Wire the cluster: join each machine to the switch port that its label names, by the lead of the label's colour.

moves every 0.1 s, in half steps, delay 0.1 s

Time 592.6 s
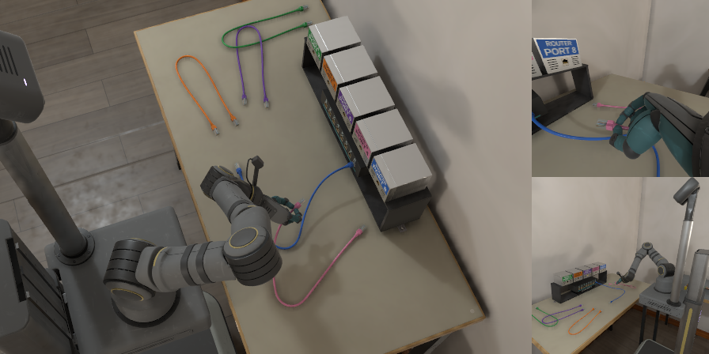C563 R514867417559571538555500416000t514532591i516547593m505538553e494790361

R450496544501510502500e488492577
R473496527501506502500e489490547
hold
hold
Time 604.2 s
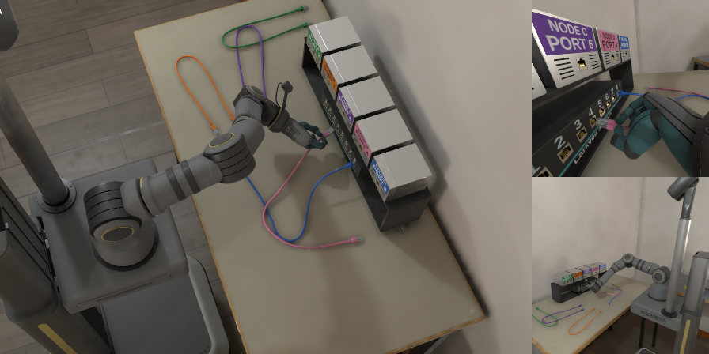C563 R538874468578557525536491407000t513533590i515547593m506537552e481807417

R510498502
R507498502
R504500502
hold
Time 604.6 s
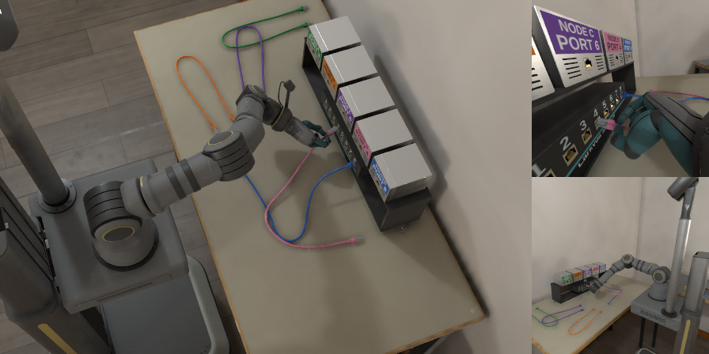C563 R540874469579556525536491407000t513533590i515547593m506537552e480808417

hold
hold
R500500497
R500502497
R502506496
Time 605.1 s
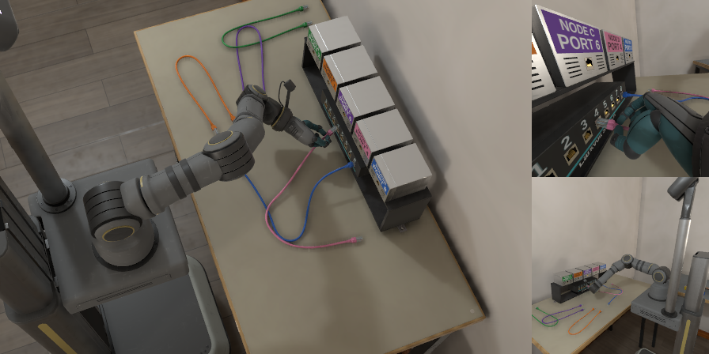C563 R540874469579556525536491407000t513533590i515547593m506537552e481808417

R503510497
R503510497
R503508497
R503504495
